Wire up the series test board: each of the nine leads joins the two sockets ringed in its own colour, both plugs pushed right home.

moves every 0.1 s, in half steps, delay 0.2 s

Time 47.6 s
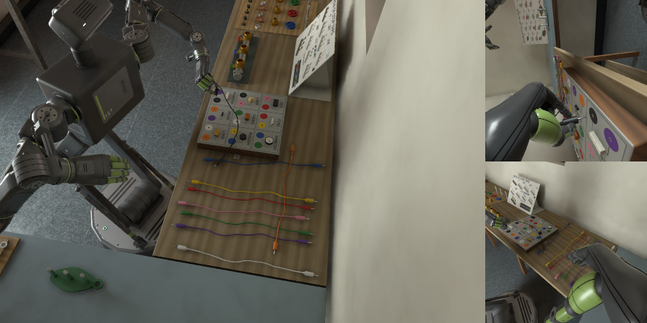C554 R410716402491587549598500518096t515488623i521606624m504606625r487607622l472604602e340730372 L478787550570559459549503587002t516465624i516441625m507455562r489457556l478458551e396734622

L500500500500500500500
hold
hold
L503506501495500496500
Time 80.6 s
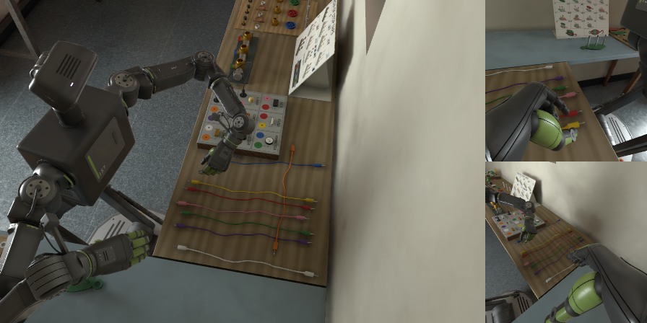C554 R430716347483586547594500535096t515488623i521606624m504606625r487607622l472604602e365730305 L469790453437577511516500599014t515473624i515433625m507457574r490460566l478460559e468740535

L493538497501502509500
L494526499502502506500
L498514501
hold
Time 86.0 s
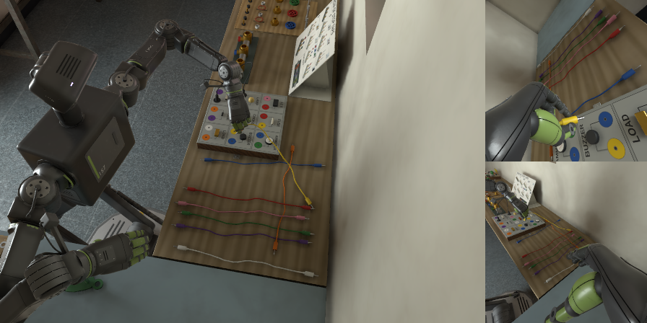C554 R430716347483587547594500535096t515488623i521606624m504606625r487607622l472604602e365730305 L505779493528596501493501600002t516464624i516440625m507455563r490457557l478459552e434726562

L546514554504492465500e477500508
Re500500500 L545522549502492466500e485504507
L537526540502494470500e490502504
L530528533505494473500e497500502
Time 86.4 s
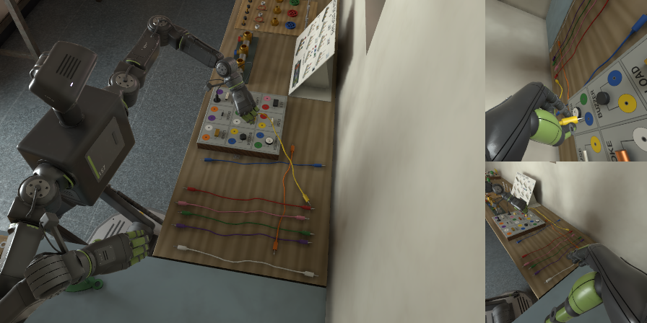C554 R430716347483587547594500535096t515488623i521606624m504606625r487607622l472604602e366730305 L517780506554584505487502599002t516464624i516440625m507455563r490457557l478459552e427724564

L518528522503494479500t502493498
L510522512502496485500
L504512507
hold
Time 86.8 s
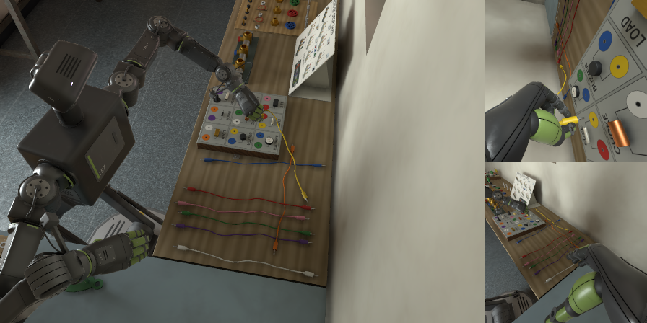C554 R430716347483587547594500535096t515488623i521606624m504606625r487607622l472604602e365730305 L525787514570571511483503598002t516464624i516440625m507455563r490457557l478459552e426725564

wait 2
L497498499
L497500499t501494498
L497506499501500494500m500501501
L498512497504500491500i501505499l501500501
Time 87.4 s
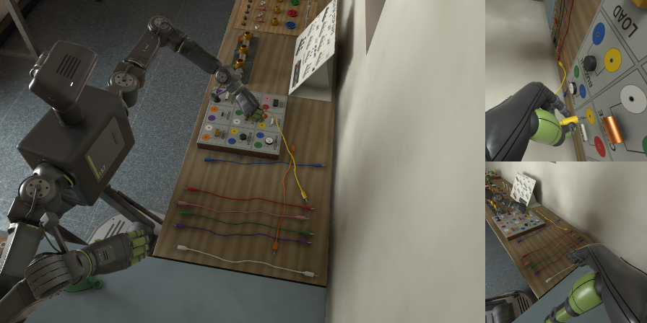C554 R430716347483587547594500535096t515488623i521606624m504606625r487607622l472604602e365730305 L525788515571570511482502598002t517464624i516440625m507455563r490457557l478459552e426725564

L498510497503500493500t501495499r500500501
L499508498502500496500i500505499m499500501
L499508498
L499506498m500500501r500501501l500501501
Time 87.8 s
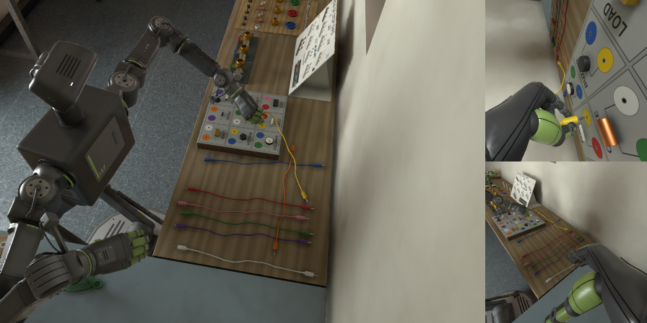C554 R430716347483587547594500535096t515488623i521606624m504606625r487607622l472604602e365730305 L525790514574566512482501598002t517464624i516440625m507456564r490457557l479459552e427725564

L500504500m500500501
L500502500
L500502500
L500502500
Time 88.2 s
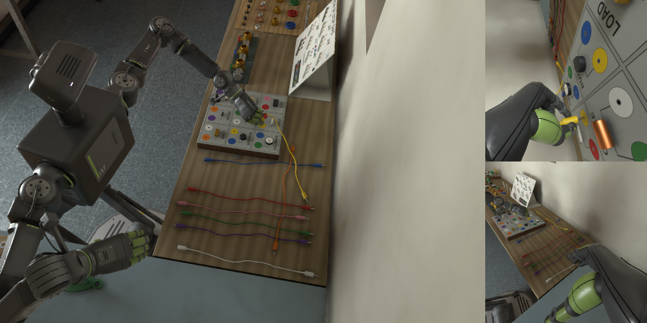C554 R430716347483587547594500535096t515488623i521606624m504606625r487607622l472604602e365730305 L525792514574566513482501598002t517464624i516440626m507456565r490458559l478459553e427726564

L500502500
L498502501
hold
L497500499t500495498i501506498
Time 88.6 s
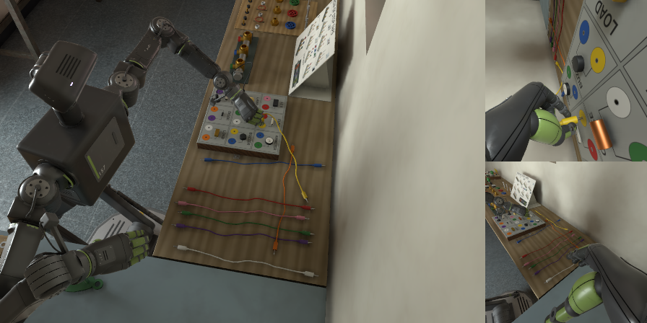C554 R430716347483587547594500535096t515488623i521606624m504606625r487607622l472604602e365730305 L525792514575565513482501598001t517464624i516440625m506456565r490458559l478460553e428726564

Lt500493498i501507498r499499499l500499499
L499502498t500492497i501508497m500500499r499499498
Lt501493498i501507498m500499498l500499498
L500500500t501492498i501508498
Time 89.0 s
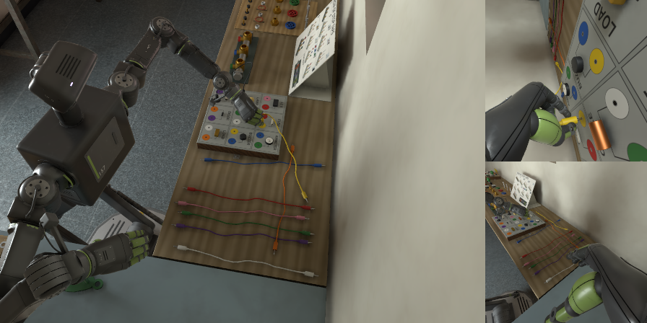C554 R430716347483587547594500535096t515488623i521606624m504606625r487607622l472604602e365730305 L525792514575565513482501598001t516464624i516440625m506456565r490458558l478459553e428726564

Lt502491497i502509497
Lt502490497i502511496m500500499r500499499
hold
hold
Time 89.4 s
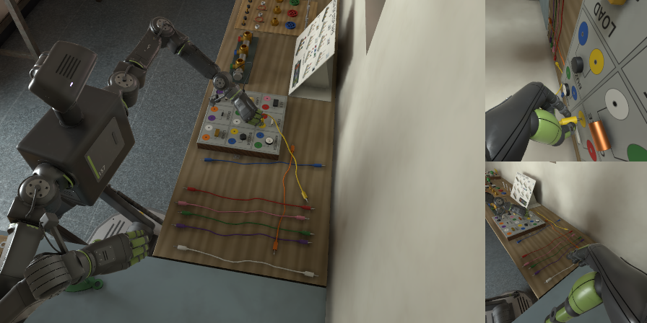C554 R430716347483587547594500535096t515488623i521606624m504606625r487607622l472604602e365730305 L525792514575565513482501598001t516464624i516440625m506455564r490457557l478458551e428726564

L501502502503500501500t502489496
Li502511496
L501504502503500501500
L501506502
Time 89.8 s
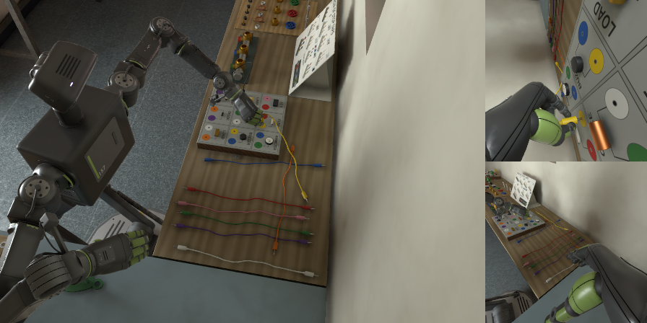C554 R430716347483587547594500535096t515488623i521606624m504606625r487607622l472604602e365730305 L525792514575565513482500598001t516464624i516441625m506455563r490457556l478458551e428726564

hold
hold
Lt502488496i502514495
Lt502485495i502517494
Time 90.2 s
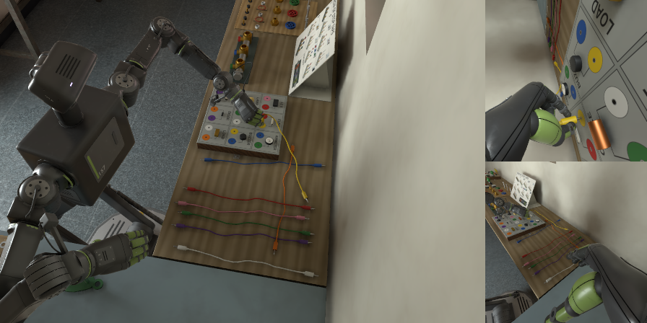C554 R430716347483587547594500535096t515488623i521606624m504606625r487607622l472604602e365730305 L525793514575565514482499598000t516463624i516441625m506455563r490457556l478458551e428726563

L499506503t503484494
Li503517494
L499506503
L499508503501500502500
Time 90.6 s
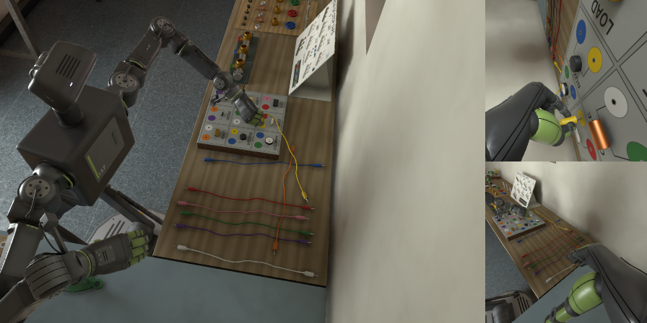C554 R430716347483587547594500535096t515488623i521606624m504606625r487607622l472604602e365730305 L525793514575565514482499598000t516463624i516441625m506455563r490457556l478458551e428726563

hold
hold
L499510503
hold
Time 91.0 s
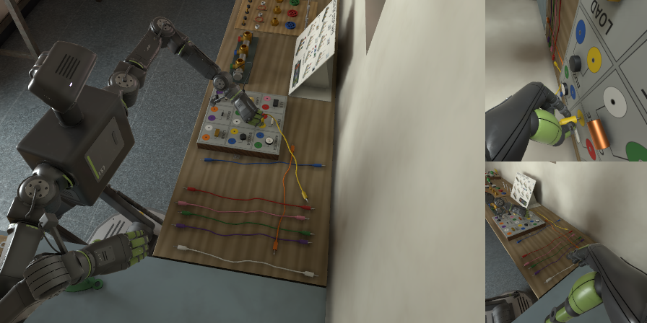C554 R430716347483587547594500535096t515488623i521606624m504606625r487607622l472604602e365730305 L525793515575565514482499598000t516463623i516441625m506455563r490457556l478458551e428726563

L499508503
hold
hold
hold
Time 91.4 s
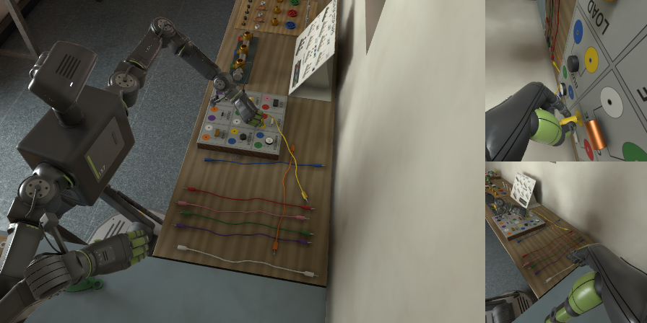C554 R430716347483587547594500535096t515488623i521606624m504606625r487607622l472604602e365730305 L525794515574565514482499598000t517463623i516441625m506455563r490457556l478458551e429726563

hold
L502496503496500517500t501489497i502512496
L507488503494500532500t500497499i500504499
L508484502493500538500t500501500i500499500
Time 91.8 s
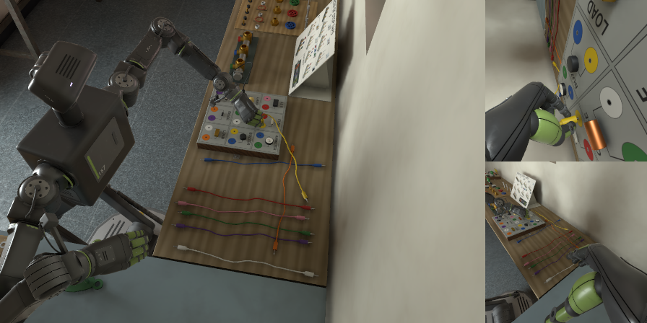C554 R430716347483587547594500535096t515488623i521606624m504606625r487607622l472604602e365730305 L525794515573567514482499598000t517463623i516441625m506455563r490457556l478458551e429726563

L508480502493498538500t500502500i500498500
L510474501493498538500
L509474499493500538500
L508478497493500538500
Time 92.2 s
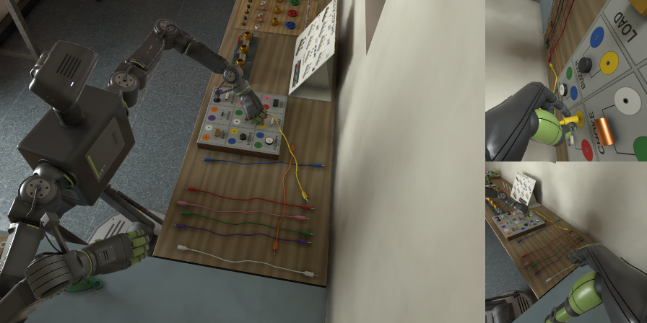C554 R430716347483587547594500535096t515488623i521606624m504606625r487607622l472604602e365730305 L526792515555583510482500598003t517465624i516438626m506455563r490457556l478458551e433727562

L506484498494500535500
L503490501498500523500t499502500m500500502r500501502l500501501
L500494500500500507500m500500504r500502506l500500503
Lt498503500i499499500m500501505r500501504l501501504
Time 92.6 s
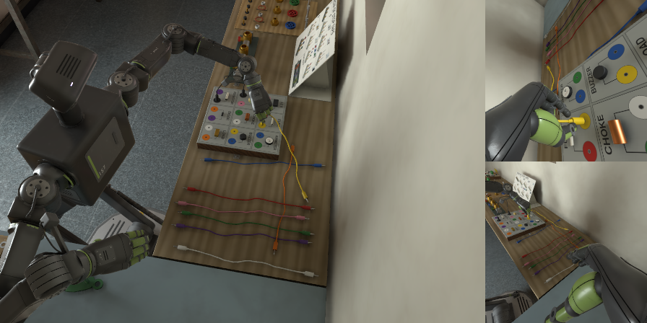C554 R430716347483587547594500535096t515488623i521606624m504606625r487607622l472604602e365730305 L527788515529595505482501598004t517465624i516438625m506455563r490457556l478458551e442729558

Li500499500m500501507r500503504l501502506
L497500499500500500500t499496500i501505500m500501508r500501505l501502506
L498500501499500503500t500496500i501505500r500501505
L500500500499500506500t500496500i500505500
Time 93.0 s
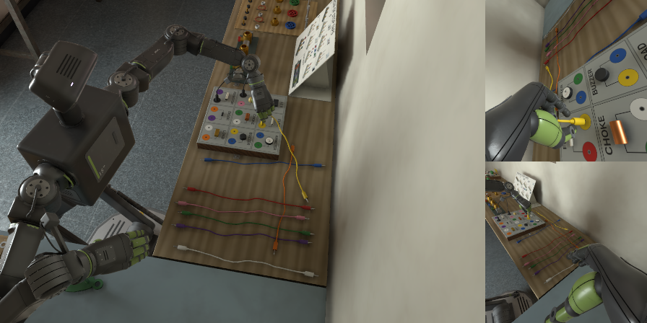C554 R430716347483587547594500535096t515488623i521606624m504606625r487607622l472604602e365730305 L527788515526596504482500598007t515468624i515437625m507456568r490459561l478460556e443729557

L500498500499500506500
Lt500496499i501505498m500500499r500500499l500500499
L497498499t499498500i500502500m499500500r500499500l501500500
L497502499t500496499i501506499l500500499
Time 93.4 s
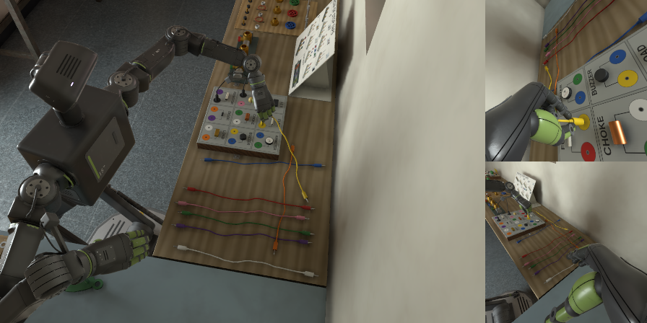C554 R430716347483587547594500535096t515488623i521606624m504606625r487607622l472604602e365730305 L527788515523597503482501598000t515464624i516443626m507456574r490460566l479461560e444730557

L497508499t501489497i502512496m500500497r500500497l500500498
L497514499t502483493i503518492r500500497l501500497
L497518502t502485495i503516494m501500497r500500497
L497524502t502486495i502514494m500500497r500500497l501499497
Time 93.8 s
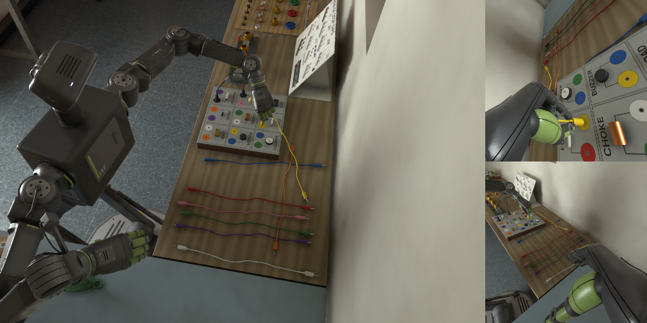C554 R430716347483587547594500535096t515488623i521606624m504606625r487607622l472604602e365730305 L527788514523597503482501598000t515462624i516445625m506456573r490459565l479461559e444730557

L496528505i503514494m500500497
L497534507t503488496i503513495m500500497r500500497l500500498
L497536507i502513495m500500497r500499497l500500498
L500528504t503486496i501514495m500500497l500500498
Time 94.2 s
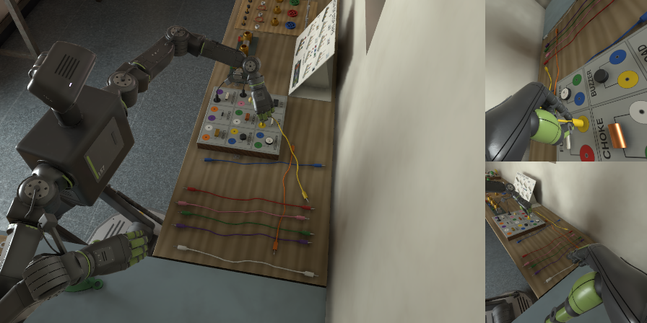C554 R429716347483586547594500535096t515488623i521606624m504606625r487607622l472604602e365730305 L527789514524597503482502598000t513462623i516446625m506456569r490460561l479460555e444730557

Lt503485495m500500497r500499497l500499498
L502530506m500500497
Lt504487496i502511496m500499498r500499498l500499499
Lt504489497i502509497l500499499
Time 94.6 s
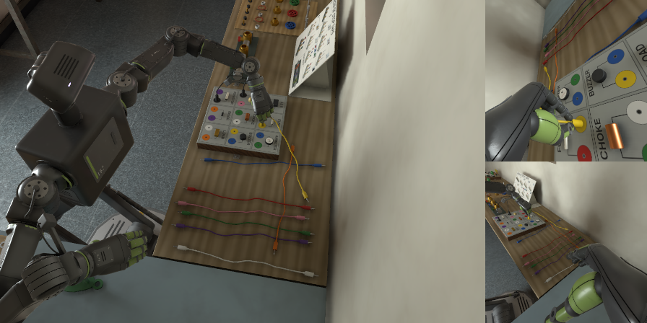C554 R429716347483587547594499535096t515488623i521606624m504606625r487607622l472604602e365730305 L526790514524597503482502598000t513463624i517448625m506456565r490459558l479460553e444730557

L502528506t503490497i501507497
L502520506t503495498i500502498m500500502r500500502l500500501
L502510506t503504500i499493500m500503504r500501503l501502505
L502500506t502510501i498487501m500501509r500502508
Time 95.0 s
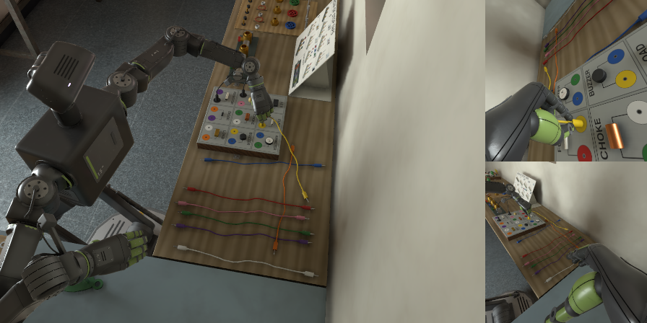C554 R429716347483587547594499535096t515488623i521606624m504606625r487607622l472604602e365730305 L526790514524597503482502598000t513463624i517447625m506455563r490458556l478459551e444730557

L499490503t502511501i499487501r500501505l500501506
L486480497i499489501m500499505
L476470489500498500500t500502500i499496500r500500502l500500502
L484468475499488506500i499500500m500500502l501500501
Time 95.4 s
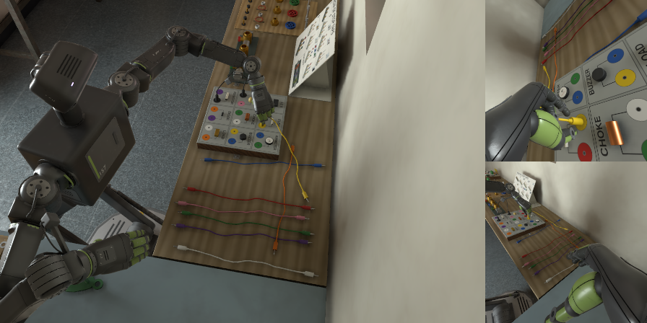C554 R430716347483587547594500535096t515488623i521606624m504606625r487607622l472604602e365730305 L526790515523597503482501598012t515472624i515434625m507457572r490460563l478461558e444730557

L500470462497476514500i500501500r500500502
L516482454495470518500i500501500
L527494452495468518500
L529502453494468516500i500501500
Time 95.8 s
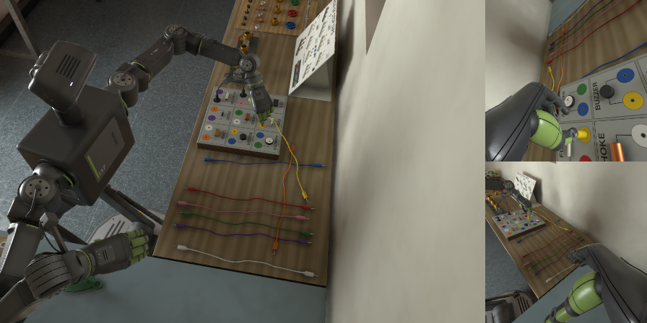C554 R430716347483587547594500535096t515488623i521606624m504606625r487607622l472604602e365730305 L524784508516599504470501596014t515473624i515432625m507457574r490460565l479461559e443729557

L528504454492468514500
L525504453491468515500
L525504453491468515500
L526504455490468514500
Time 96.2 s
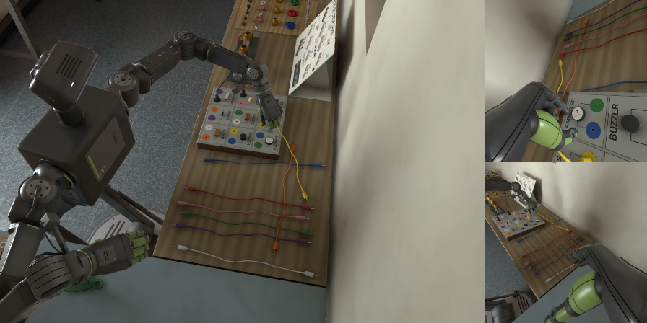C554 R430716347483587547594500535096t515488623i521606624m504606625r487607622l472604602e365730305 L531784498502600501448501585013t515473624i515433625m507457574r490460565l479461559e451731552

L526504455487468513500e527502476
L524506456487468513500e529496475
L525506458487468513500e526504474
L524506456486468511500e523506476
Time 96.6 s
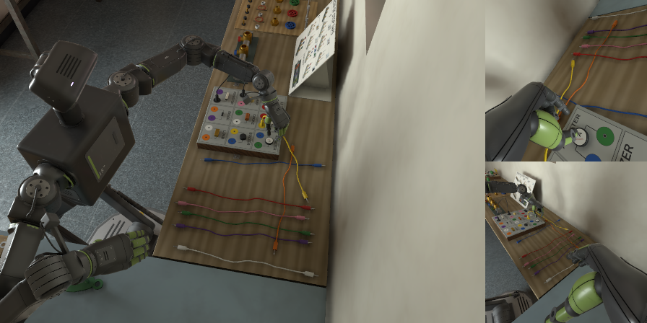C554 R430716347483587547594500535096t515488623i521606624m504606625r487607622l472604602e365730305 L537786486491599489427500568013t515473624i515433625m507457574r490460565l479461559e460732545

L523508457485468510500
L524506459485470507500
L524508456484468508500
L524510456484468508500
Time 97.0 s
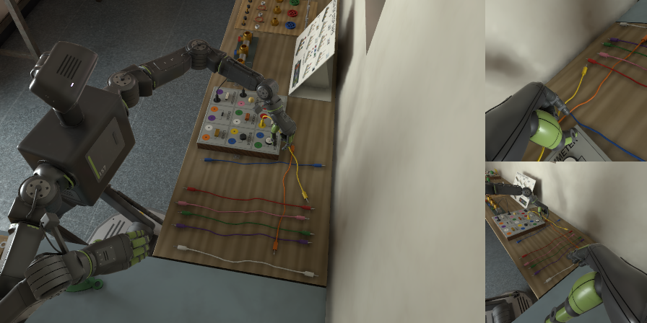C554 R430716347483587547594500535096t515488623i521606624m504606625r487607622l472604602e365730305 L543788476487596476413500549013t515473624i515433625m507457574r490460565l479461559e465733540

L523510457483468506500
L523510457482468505500
L521510458482468505500
L521512458483468503500
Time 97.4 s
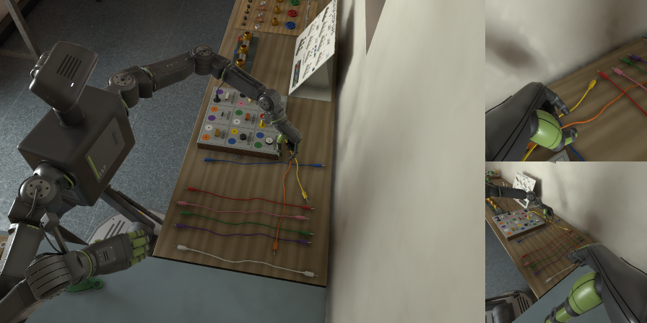C554 R430716347483587547594500535096t515488623i521606624m504606625r487607622l472604602e365730305 L549790466490591460403500526013t515473624i515433625m507457574r490460565l479461559e469735535

L520514457482468502500
L520514457479468501500
L518516458481468500500
L519518459481468500500
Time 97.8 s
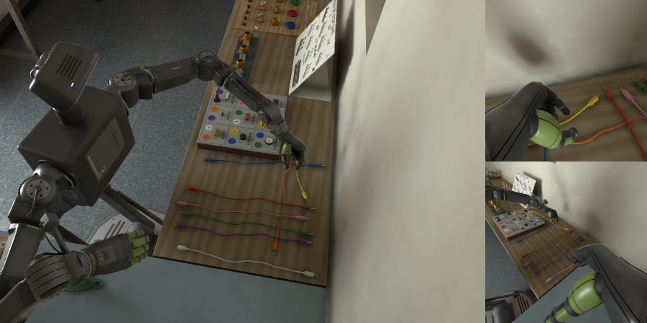C554 R430716347483587547594500535096t515488623i521606624m504606625r487607622l472604602e365730305 L554793457498585448400500505013t515473624i515433625m507457574r490460565l479461559e472737531

L517520459480468498500
L516522462482468497500
L514522465483470496500
L512520474488474496500
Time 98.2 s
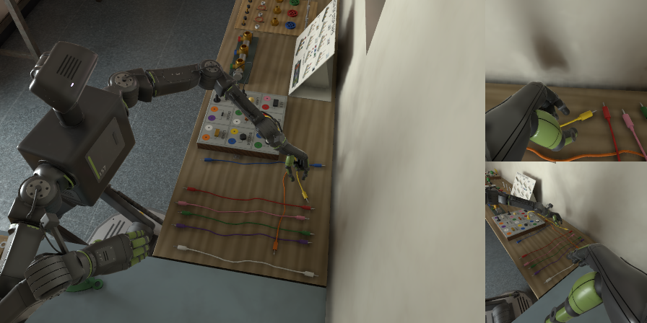C554 R430716347483587547594500535096t515488623i521606624m504606625r487607622l472604602e365730305 L559797447512577437402500482013t515473624i515433625m507457574r490460565l479461559e474742525

L507516481491482496500
L504508491493490497500
L500500500
hold
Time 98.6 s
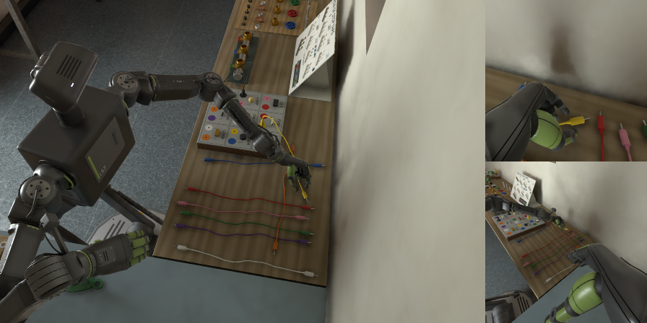C554 R430717347483586547594500535096t515488623i521606624m504606625r487607622l472604602e365730305 L562802442524571434406500466013t515473624i515433625m507457574r490460565l479461559e475752519

hold
L505506492500502500500
L509514485500506500500e509496477
L512518481499508498500
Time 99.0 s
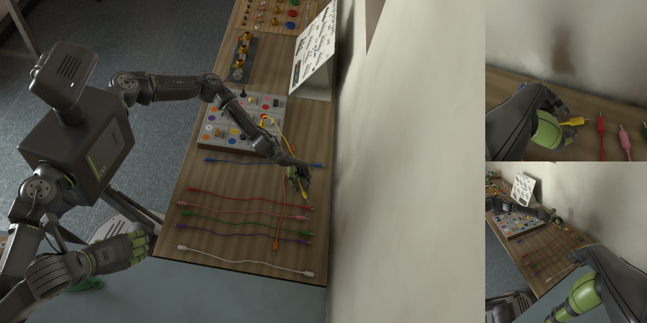C554 R430716347483587547594500535096t515488623i521606624m504606625r487607622l472604602e365730305 L562802442525571434406500465013t515473624i515433625m507457574r490460565l479461559e474753518

L511518484499506498500
L505520492500504500500
L501514497
L498512501
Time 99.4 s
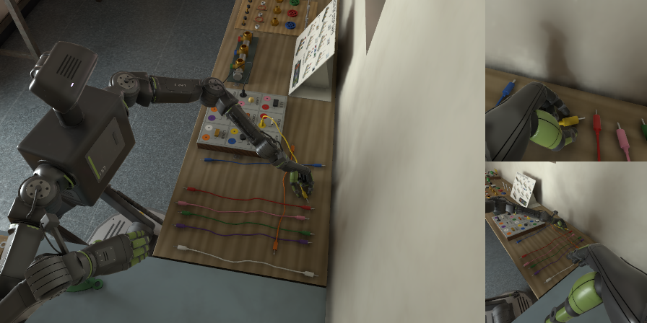C554 R430717347483586547594500535096t515488623i521606624m504606625r487607622l472604602e365730305 L565806437521570432404500470013t516473624i515433625m507457574r490460565l479461559e477753512

hold
Lt498500500
hold
Lt498495500i500504500
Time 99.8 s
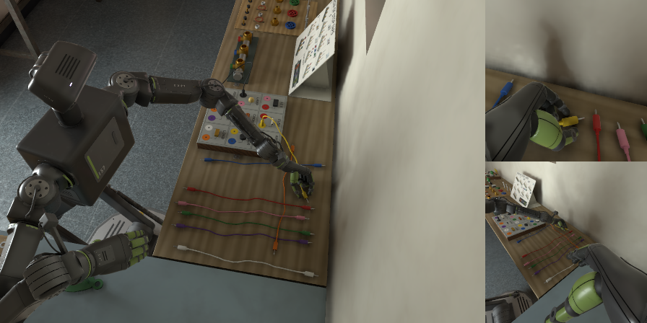C554 R430716347483587547594500535096t515488623i521606624m504606625r487607622l472604602e365730305 L565806437522570432404501471013t517473624i515434625m507457574r490460565l479461559e477754512

L497508499
L499506498502500499500t498494500i500505500
Lt498494500i500506500
L497506499t498494500i500505500
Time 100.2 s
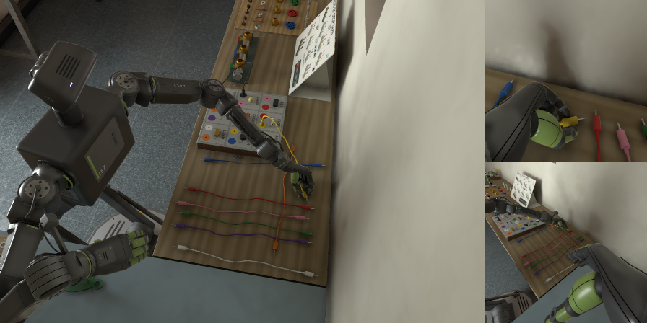C554 R430717347483586547594500535096t515488623i521606624m504606625r487607622l472604602e365730305 L565806437522570432404501470009t517470625i516436626m507456574r490460565l479461559e477754512

Lt498494499i501506500
Lt498493499i501506500
Lt498495498i500504498
Lt499491497i501508497m500500498r500500499l500500499
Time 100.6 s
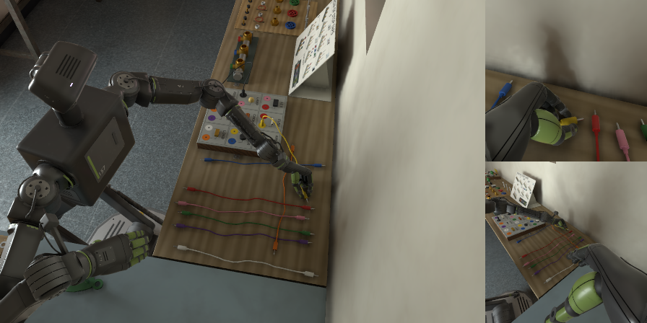C554 R430717347483586547594500535096t515488623i521606624m504606625r487607622l472604602e365730305 L565806437522570432404502471003t517466625i516441626m507456574r490460565l479461559e477754512

L496504500t499487495i502512495m500500497r500500497l500500497
L497500502m500500497
L497492502m500500497r500500497l501500497
L497484502t499489497m500500497r500500497
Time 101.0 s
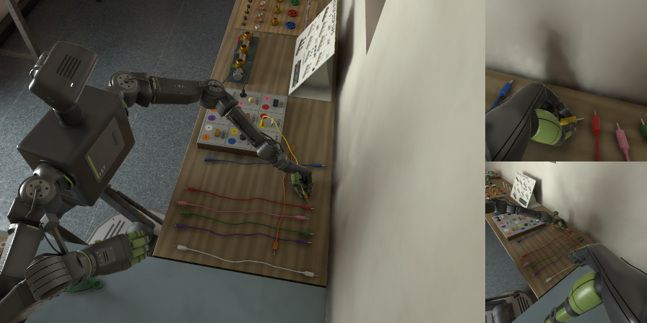C554 R430717347483586547594500535096t515488623i521606624m504606625r487607622l472604602e365730305 L565806437522570432404502471001t517464624i516441626m507456572r490460563l479461557e477754512

L497476502t500492498i501509497m500500497l500499498
L498474504t500495499i500506498m500500497r500500497l500500498
L499482503m500500497r499499498l500499498
Lt501493498
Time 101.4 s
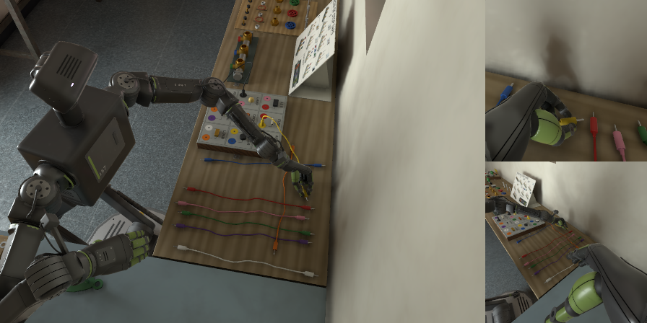C554 R430716347483586547594500535096t515488623i521606624m504606625r487607622l472604602e365730305 L565803437522570432404501471002t516465625i516442626m507456569r491460560l479460554e477753513

Ll500499500
hold
hold
L495486503503502501500t501492498i501508498r500499500
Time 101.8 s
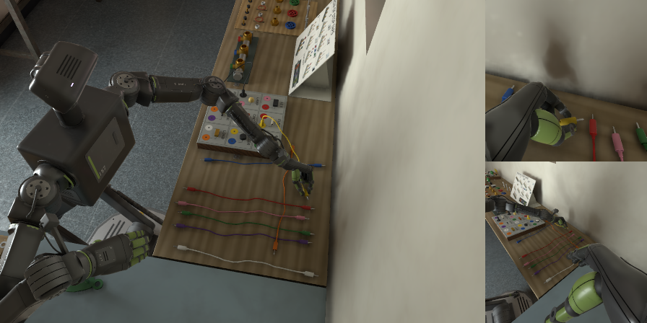C554 R430717347483586547594500535096t515488623i521606624m504606625r487607622l472604602e365730305 L565802437522570432404501471002t516465625i516441626m507456566r490459559l479459553e477752513

L493470507506506501500t501491498m500500499r500499499l500500499
L490456511511512502500
L486450519519520504500m500499498
L477452524524526504500e505434523
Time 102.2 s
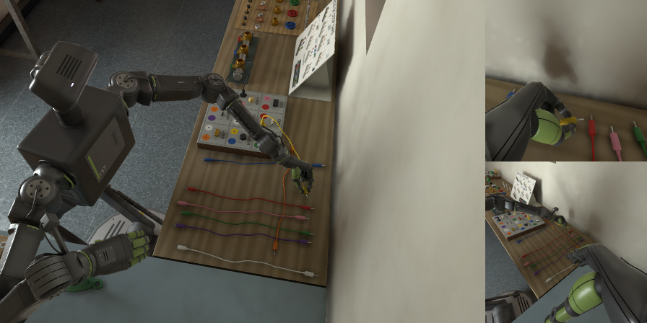C554 R430716347483586547594500535096t515488623i521606624m504606625r487607622l472604602e365730305 L564798438519573434404502474001t516465625i516441626m507456566r490458558l478459553e477749515

L471462533525526503500t502491497i502510497r500499499l500500499
L466470536525526503500t502492497i502509497
L464476537525526503500i501509497m500500499r500499499
L464480537524526501500t501490497i501510496l501499499
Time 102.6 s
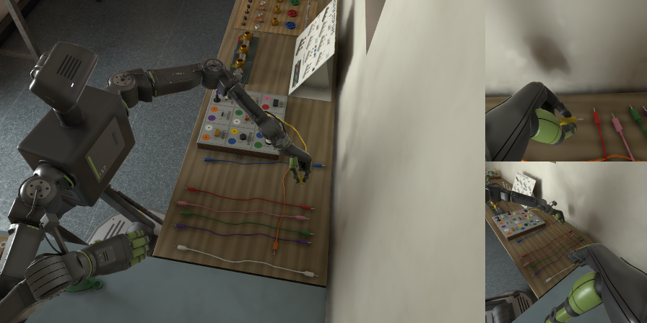C554 R430717347483586547594500535096t515488623i521606624m504606625r487607622l472604602e365730305 L558790444506584446400502492002t517465625i516441626m507455564r490458557l478459552e478737520

L462482538525526498500t501491497i501508497r500500499
L461484536526528496500t501491498
L461484536526528496500
L460484537523526495500
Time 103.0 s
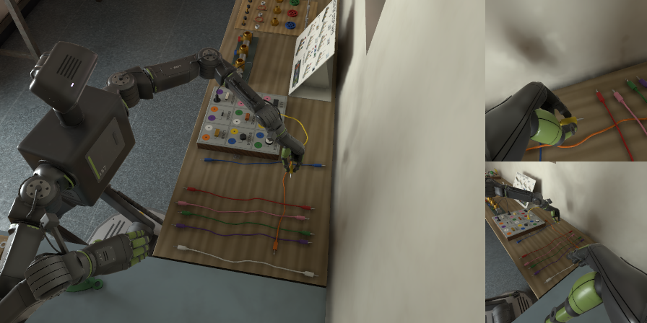C554 R430716347483586547594500535096t515488623i521606624m504606625r487607622l472604602e365730305 L550786452497593463401502512002t517465624i516441625m507455563r490457556l478458551e475731527

L460486537522526493500
L460486537523526492500
L461486539525526491500e478482528
L461488539524526489500e476482529
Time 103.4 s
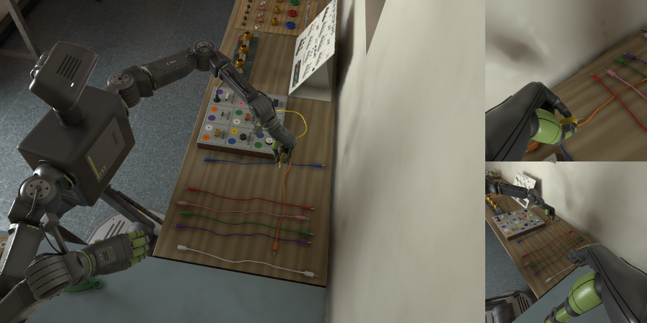C554 R430716347483586547594500535096t515488623i521606624m504606625r487607622l472604602e365730305 L541784461496598481405502532002t517465625i516441625m507455563r490457556l478458551e470728534

L460488537521526489500
L457490537520524487500
L458488538520524487500l500500501
L456490539519526485500
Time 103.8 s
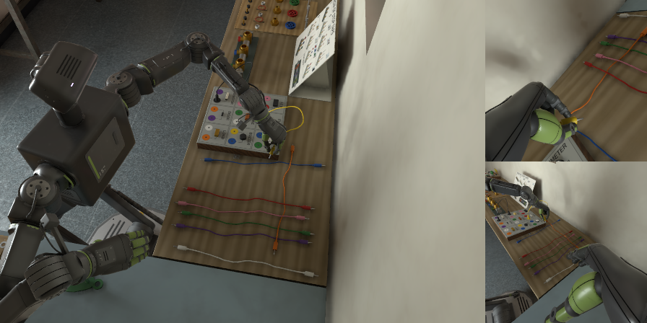C554 R430717347483586547594500535096t515488623i521606624m504606625r487607622l472604602e365730305 L533782470502600499414502550002t517465625i516441625m507455563r490457556l478458551e464725541

L458492538518526484500
L458494538518526484500
L456494539518526484500
L456496539517526482500
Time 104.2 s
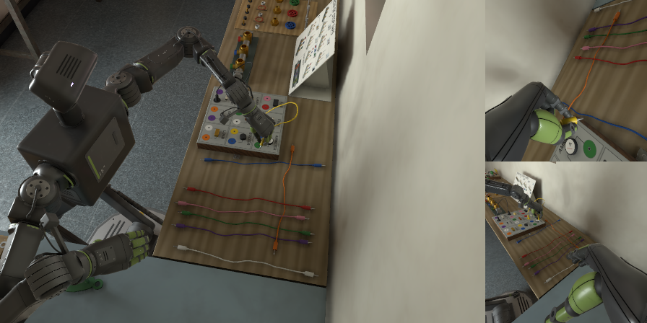C554 R430716347483586547594500535096t515488623i521606624m504606625r487607622l472604602e365730305 L524780478515598512425503566002t517465625i516441625m507455563r490457556l478458552e456725549

L456496542514526481500
L456500542513526480500
L457502541513526480500
L457506541512526481500
